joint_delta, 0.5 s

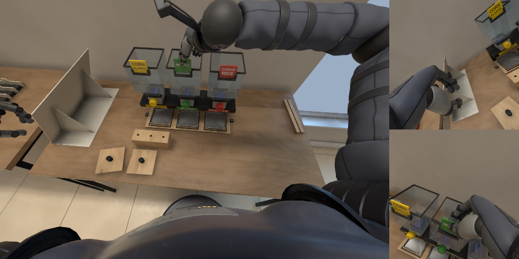R joints 102 37 -89 120 53 -76 107, 545 -42 1133, 23 37 -90, 96 -22 16, 0, tips 15 42 124, 21 55 125, 5 53 125, -10 43 56, -21 38 54. L joints 103 113 -92 133 83 -50 13, 399 410 1083, 25 -4 -97, -95 17 -26, 18, tips 15 -30 124, 23 -63 125, 6 -64 125, -10 -40 66, -21 -39 60. Torso joints 709. Base. Camera 117 -12 1406, 52 -8 -85, -16 -99 0

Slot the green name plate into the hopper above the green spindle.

R481512498508489512508500t504538478i498481491m500483490r500499500l501500500 Lt500500500i500500500m500499500r500500500l500500499 B500500500
